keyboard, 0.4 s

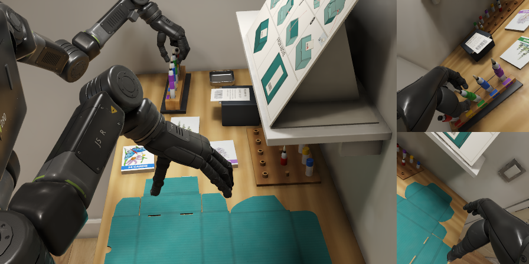R -40 545 682, 0 100 0, 100 0 9, 96, tips 15 -12 123, 21 106 124, 4 106 125, -13 107 122, -28 104 102. L -113 678 1496, 0 100 0, -98 0 21, 23, tips 15 -28 124, 24 -66 125, 6 -65 125, -10 -41 60, -22 -39 54. Base. Camera 807, -3 54 84, 100 5 0

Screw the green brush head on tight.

L> s1 q46 z2 thumb 0 1 0 middle 0 -1 0 ring 0 0 2 little 0 0 2
